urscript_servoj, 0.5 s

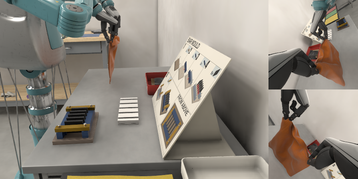R joints 66 25 -72 128 35 -101 71, 399 -38 231, 0 -1 -100, 97 25 -1, 0, tips 16 37 124, 17 50 125, 6 45 63. L joints 85 57 -84 129 68 -58 29, 406 136 252, -1 0 -100, -67 74 0, 0, tips 16 -40 125, 16 -53 126, 6 -45 63. Torso joints 371. Base. Camera 508 -1170 383, 0 94 -34, 100 -1 -3
servoj([1.1559, 0.4386, -1.2523, 2.2397, 0.6178, -1.7588, 1.2418]) # right
rq_move(255) # right
set_thumb([0.016, 0.037, 0.124]) # right
set_index([0.017, 0.050, 0.125]) # right
set_middle([0.006, 0.045, 0.063]) # right
servoj([1.4851, 1.0011, -1.4679, 2.2594, 1.1935, -1.0152, 0.4983]) # left
rq_move(255) # left
set_thumb([0.016, -0.040, 0.125]) # left
set_index([0.016, -0.053, 0.126]) # left
set_middle([0.006, -0.045, 0.063]) # left
set_torso([0.371])
set_base([0.000, 0.000, 0.0000])

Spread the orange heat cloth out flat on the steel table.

set_thumb([0.020, 0.070, 0.108]) # right
set_index([0.024, 0.017, 0.105]) # right
set_thumb([0.019, -0.075, 0.108]) # left
set_index([0.024, -0.018, 0.107]) # left
set_middle([0.006, -0.044, 0.063]) # left
